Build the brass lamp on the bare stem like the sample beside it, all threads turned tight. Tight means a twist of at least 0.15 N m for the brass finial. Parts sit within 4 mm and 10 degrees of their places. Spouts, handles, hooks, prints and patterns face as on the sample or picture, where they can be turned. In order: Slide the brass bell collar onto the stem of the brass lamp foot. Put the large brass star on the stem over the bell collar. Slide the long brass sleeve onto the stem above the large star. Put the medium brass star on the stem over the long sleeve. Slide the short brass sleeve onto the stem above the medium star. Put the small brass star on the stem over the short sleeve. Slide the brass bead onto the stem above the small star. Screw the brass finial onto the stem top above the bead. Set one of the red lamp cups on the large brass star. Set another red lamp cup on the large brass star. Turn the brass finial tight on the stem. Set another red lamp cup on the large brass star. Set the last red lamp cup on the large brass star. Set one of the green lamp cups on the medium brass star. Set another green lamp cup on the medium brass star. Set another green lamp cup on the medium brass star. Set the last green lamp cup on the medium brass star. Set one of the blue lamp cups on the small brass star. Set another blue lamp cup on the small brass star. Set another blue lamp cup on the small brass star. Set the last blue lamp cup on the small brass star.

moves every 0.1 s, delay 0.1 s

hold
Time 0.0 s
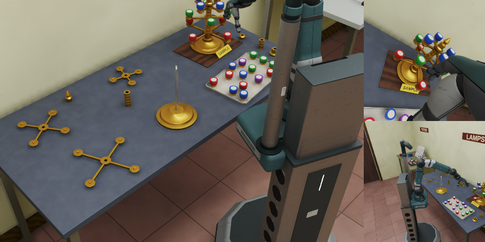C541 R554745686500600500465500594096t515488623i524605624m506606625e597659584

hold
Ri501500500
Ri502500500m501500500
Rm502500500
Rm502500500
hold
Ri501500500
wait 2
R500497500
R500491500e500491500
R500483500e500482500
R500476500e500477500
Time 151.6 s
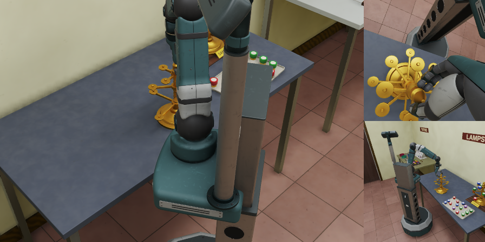C541 R495744611481580557525560424038t515520625i524572625m507574625e505640526

Rt500498500
R502499501500484500500i500501501
R504498503500460500500
R506498504500445500500
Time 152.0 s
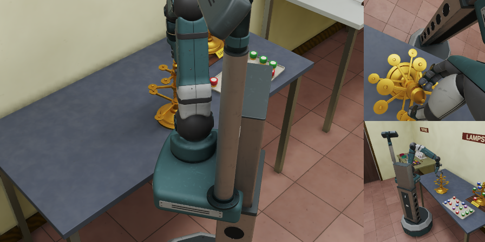C541 R495743611467580550544560433042t515518625i524576626m507575625e506640525

R505498505500440500500
R503499506500439500500
R502500507500439500500
R501500507500439500500
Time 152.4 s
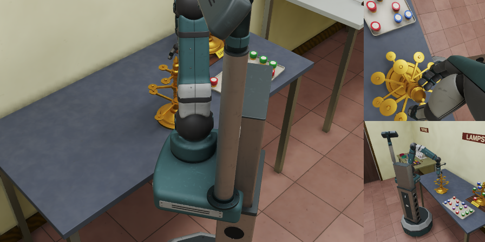C541 R496743611440580506579560492042t515518625i524576626m507575625e507641530

R499500507501439500500
R497500506501439500500
R496500505500439500500
R495500505500439500500
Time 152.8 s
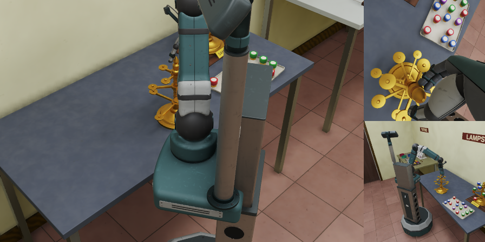C541 R496743612458580457556560557042t515518625i524576626m507575625e507643537

R494500504500439500500
R493500501500439500500
R493500500500439500500
R493500499500439500500
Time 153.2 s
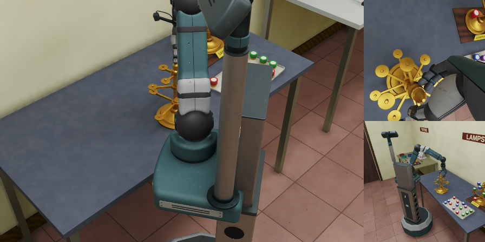C541 R495743613507580440491560579042t515518625i524576626m507575625e505646542

R493500498500439500500
R494500495500439500500
R496500494500439500500
R497499494500439500500
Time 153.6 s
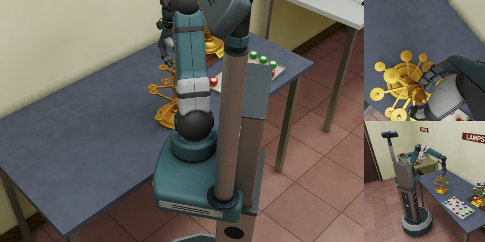C541 R494743612551580468432560542042t515518625i524576626m507575625e502645541

R498500494500440500500
R500500493500439500500
R501500493500439500500
R502500493500439500500
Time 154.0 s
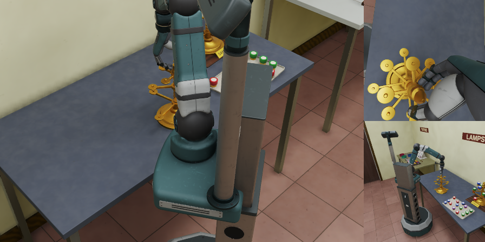C541 R494743611557580520424560474042t515518625i524576626m507575625e502643535

R504500494499439500500
R506500495499439500500
R506501497500439500500t500502500i500497500m500499500
R505502498500450500500t500513500i500487500m500488500
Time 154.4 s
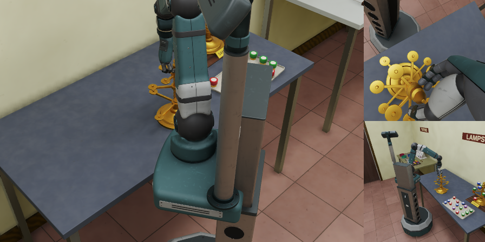C541 R494743611520580557473560425041t515518625i524575626m507575625e503641528

R503501499500465500500t500505499i500497499m499498499
R502501500500481500500t500505500i500494500m499495500
R501500500500492500500t500502499i499497499
Rt500507499i499494500m500495500
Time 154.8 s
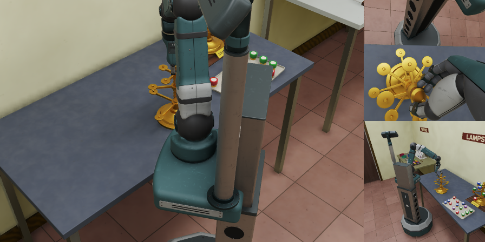C541 R495743611500580560500560420029t516524625i524568626m506569625e504640526

Rt500511498i499493499m500495499
R500500500500501500500t500512497i499493498m500494498
R498500501500516500500
R495500501500540500500m500493498
R493500503500555500500
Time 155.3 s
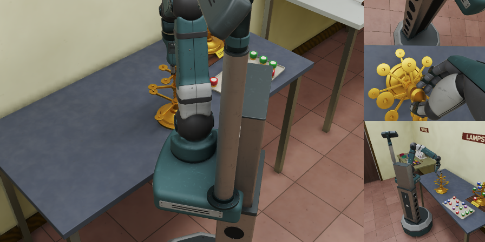C541 R495743611510580559487560421027t515525624i524566625m506568626e504640528

R494500504500560500500
R495500506501561500500
R497500506501561500500t501510498i500495499m500494498
R498500507500561500500t501511498m500493498
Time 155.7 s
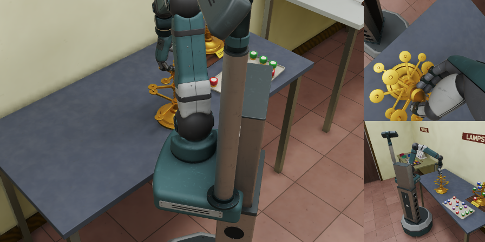C541 R494743611552580530431560459027t515525624i524566625m506568626e502643535

R500501507500561500500
R502501507501561500500i499495499
R503500506501561500500m500494498
R505500505500561500500t502512497m500493498
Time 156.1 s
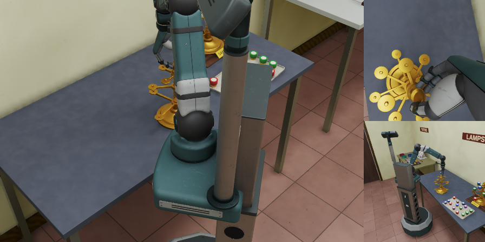C541 R494743612558580485423560520027t515525625i524565625m506568626e501645540

R506501504500561500500
R507501503500561500500
R508501501500561500500
R508501499500561500500
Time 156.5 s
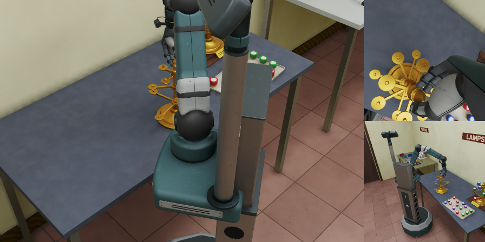C541 R494743613525580445467560573026t515525624i524565625m506569626e504646542

R508501497500561500500
R507501496499561500500
R506501494499561500500
R505501493499561500500
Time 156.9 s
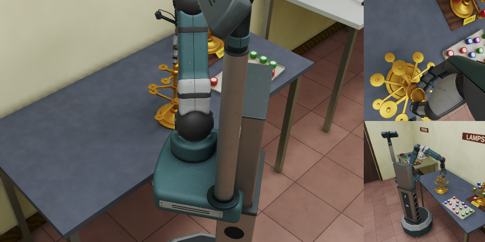C541 R496744613473580447536560572026t516525624i524565625m506568626e507644539

R503501492500561500500
R501501492500561500500
R500501492499561500500
R498501492499561500500
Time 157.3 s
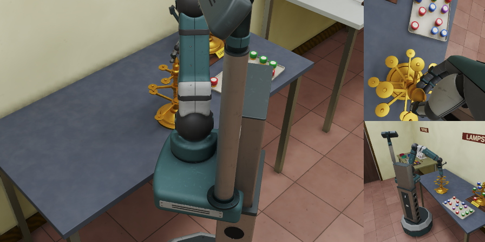C541 R496744612440580495579560508027t516525624i524565625m506568626e507641530

R496501492499561500500
R495501493500561500500
R494501495500561500500t501511498
R494501497500550500500t501505499i500498500m500497499
